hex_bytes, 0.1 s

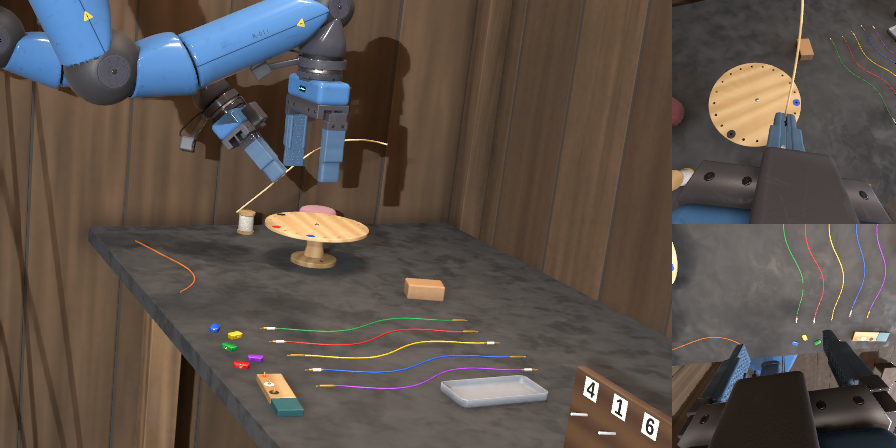R -4 301 1550, 0 100 0, 49 0 -87, 94. L -60 374 1837, 71 68 -17, -23 0 -97, 2. Camera 533, 3 24 97, 99 -11 0

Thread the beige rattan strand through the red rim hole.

800800800800800800000800800800800800800FFF
